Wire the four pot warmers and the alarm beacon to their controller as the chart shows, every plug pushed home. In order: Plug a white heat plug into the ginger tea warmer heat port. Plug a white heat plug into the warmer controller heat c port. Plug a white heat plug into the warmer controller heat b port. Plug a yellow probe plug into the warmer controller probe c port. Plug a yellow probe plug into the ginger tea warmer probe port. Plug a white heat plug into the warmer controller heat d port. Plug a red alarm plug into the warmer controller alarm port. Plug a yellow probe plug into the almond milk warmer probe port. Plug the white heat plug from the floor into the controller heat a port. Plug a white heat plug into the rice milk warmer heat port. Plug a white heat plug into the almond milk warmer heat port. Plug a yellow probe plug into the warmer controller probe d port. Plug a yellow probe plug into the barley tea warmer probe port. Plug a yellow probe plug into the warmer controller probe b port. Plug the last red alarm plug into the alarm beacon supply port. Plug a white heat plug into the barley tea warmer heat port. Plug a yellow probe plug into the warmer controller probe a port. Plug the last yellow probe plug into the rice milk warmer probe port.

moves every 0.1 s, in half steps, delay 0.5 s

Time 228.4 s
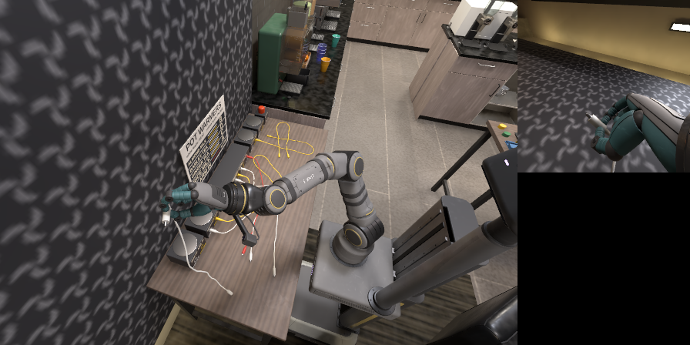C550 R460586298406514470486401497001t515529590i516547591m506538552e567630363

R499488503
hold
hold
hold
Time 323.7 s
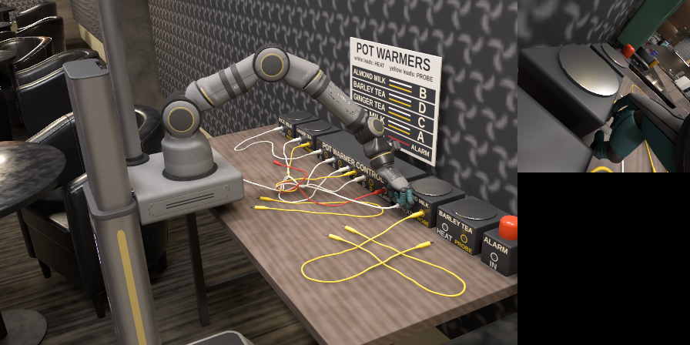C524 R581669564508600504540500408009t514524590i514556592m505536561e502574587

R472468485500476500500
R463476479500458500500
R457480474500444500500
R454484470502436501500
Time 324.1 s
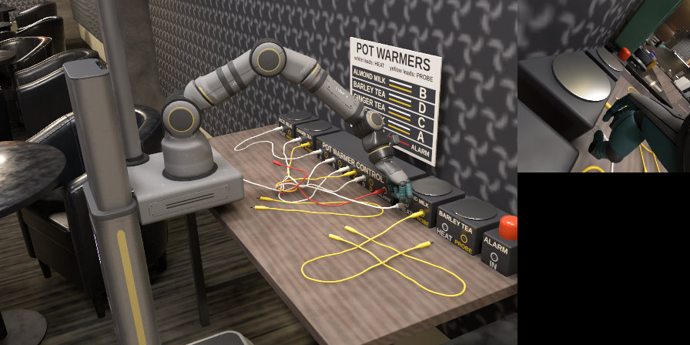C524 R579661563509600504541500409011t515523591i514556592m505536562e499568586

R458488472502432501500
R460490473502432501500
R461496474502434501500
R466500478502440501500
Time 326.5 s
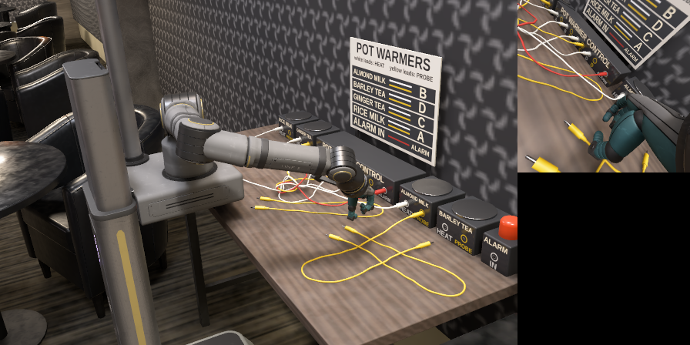C524 R551664544493599508574500567011t515522591i514556592m505536562e461599520

R486544507e492518499
R494536504e500514500
R499524502e502512501
R502514501e502508501
R502508501
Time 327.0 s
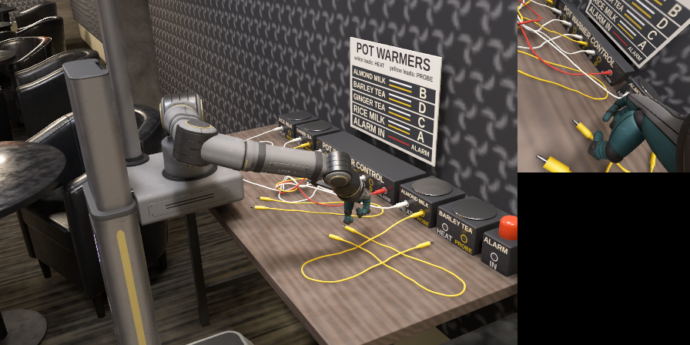C524 R547670546493599508574500568011t515522591i514556592m505536562e458601520

hold
hold
Rt500503500i500497500
Rt500505500i500495500
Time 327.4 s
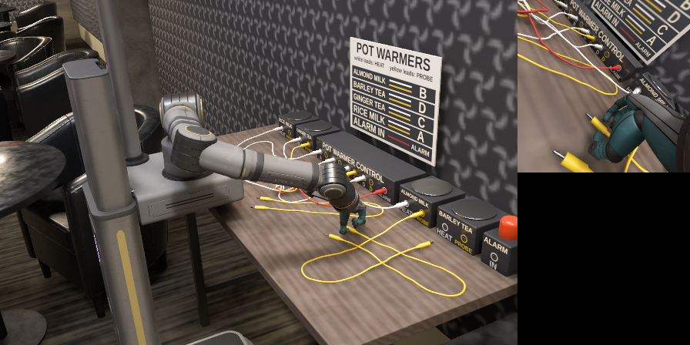C524 R546675546493600507573500568011t515522591i514556592m505536562e458604520

Ri501495500
Ri501495500
Ri501495500
Rt500501500i500495500
Rt500502500i500495500
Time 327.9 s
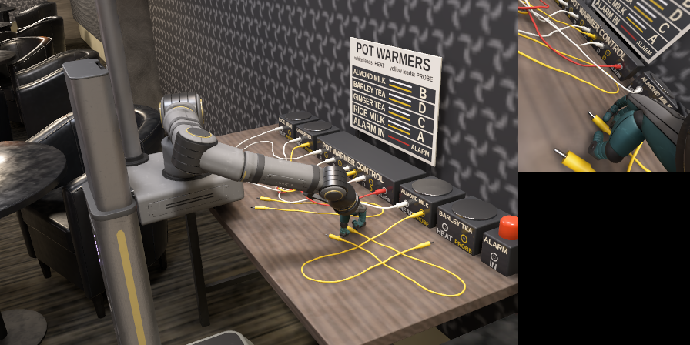C524 R546676546493600507573500568008t515524591i515554592m505536562e459604520

Rt500499499i500499499
Rt501502498i501497497m500500499
Rt501505497i501495496m500500497
hold
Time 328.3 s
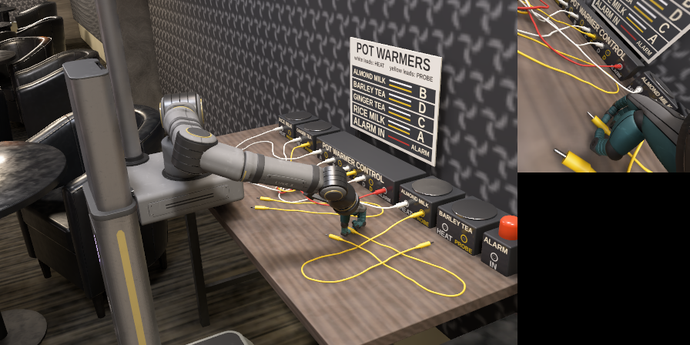C524 R546676546493600507573500568003t515527591i515548592m505536562e459604520

Rt500506498i501495498m500500497
Rm500500497
Ri501495498
Rt501506498i501494498m500500497
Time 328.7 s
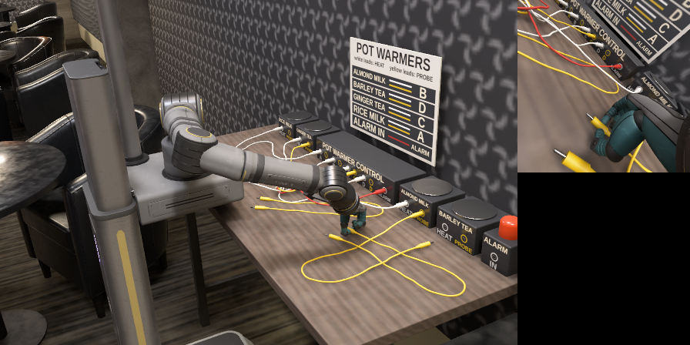C524 R546676546493600507573500568002t515527590i516547591m506536561e459604520

hold
R501498503t501508497i501493497m500500497
R501492503t502513493i502488492m500501498
R499482502t502516491i503485490
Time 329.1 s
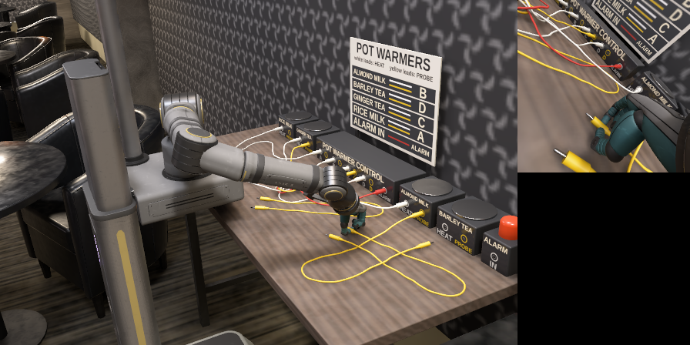C524 R546676546493600507573500568001t514528590i516546591m506536557e459604520

R499462502499502502500t502516491m500501499
R500444504499506502500t502517491i503485490
R502436514498528504500
R503440523498552504500e480412506
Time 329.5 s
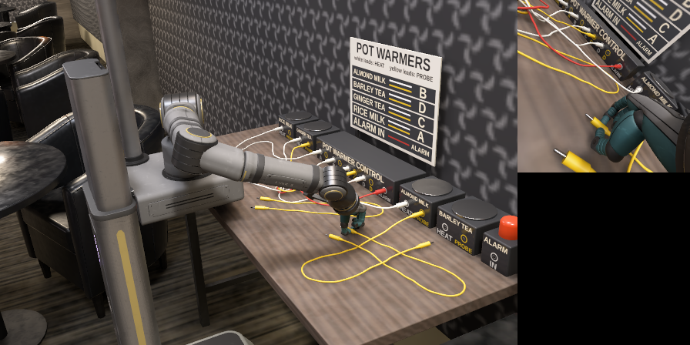C524 R546676546493600507573500568000t515528590i516546592m506536554e458604520

R500452533498566505500e491388520
R499462541498570505500e511366543
R499472550499572506500
R499480555499570506500
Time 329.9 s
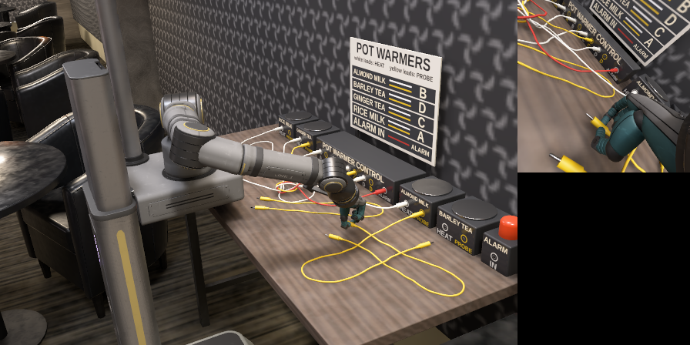C524 R546667547492599507577502563000t514529590i516546592m506538553e457596520

R500486553499564506500
R502488549500560504500e573382674
R503486547500556504500e556418666
R503486547501554503500e535450630
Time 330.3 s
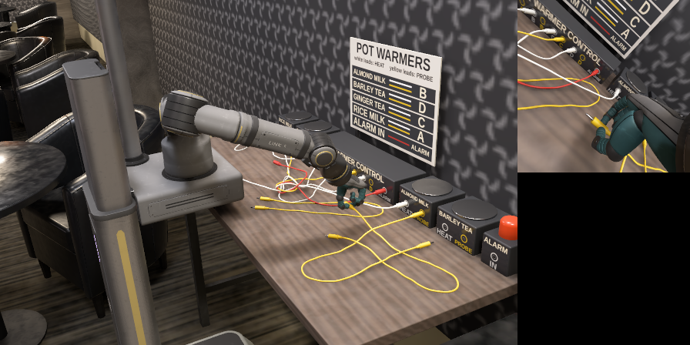C524 R546659553492599508595505530000t514529590i516546592m506538553e459572527

R502490549501554503500e518476581
R502496554501556503500e515492549
R502502564502562505500
R500508572504568506500
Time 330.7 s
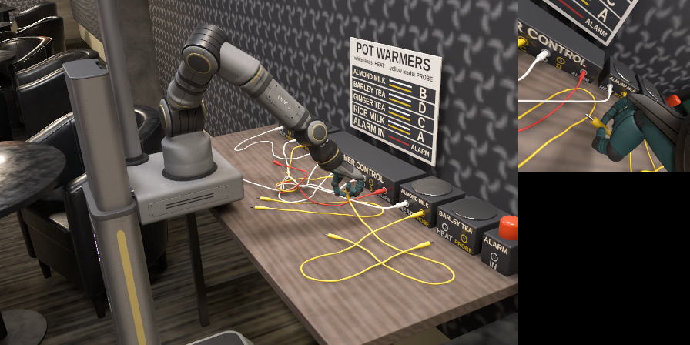C524 R546657564492599511599510486000t514529590i516546592m506538553e472550556

R498516576504570506500
R498522572505570504500
R499532565505566504500
R499534550503556503500
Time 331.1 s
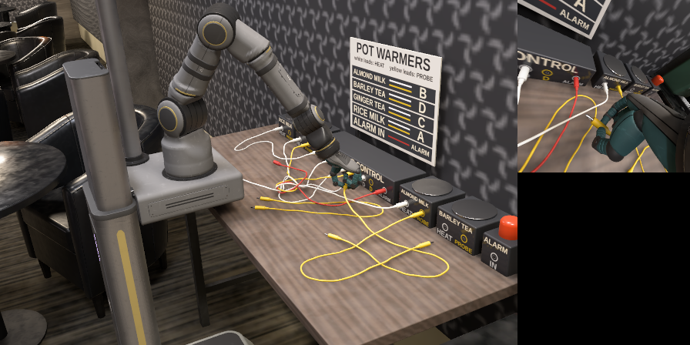C524 R546656574495599515587512453000t514530590i516546592m506538553e475546568

R499532530503540503500
R501522513502524501500
hold
R500504500
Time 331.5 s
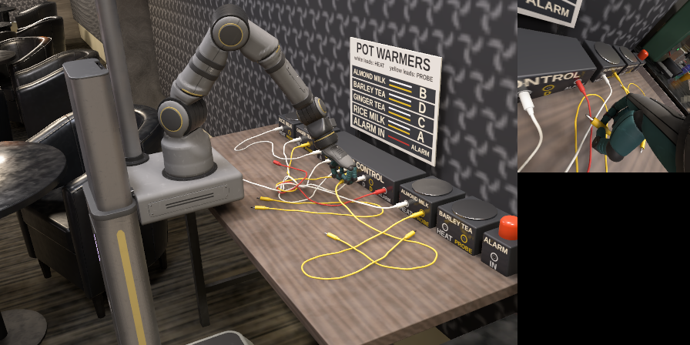C524 R546659586499598519562516423000t514529590i516546592m506538553e483551574

hold
Rt504516492i504484489
hold
R507502503499502502500
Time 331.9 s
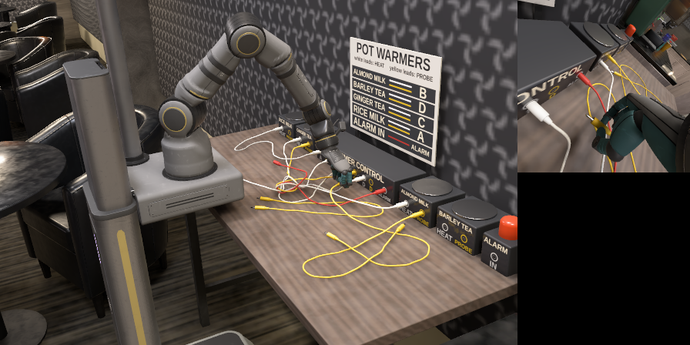C524 R546665591502598521541518411000t514529590i516546592m506538553e489555577

R520508509e520520496
R537516515498506504500
R553522519498512505500
R557520524498514505500
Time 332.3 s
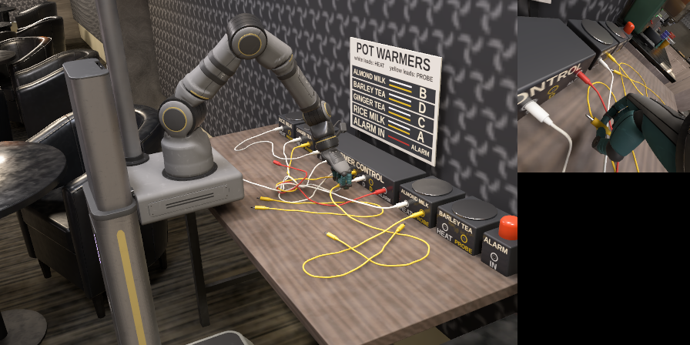C524 R546665591502598521541518411000t514529590i516546592m506538553e489555577

R551514523496512505500
R538506517
R527502512
R517500506
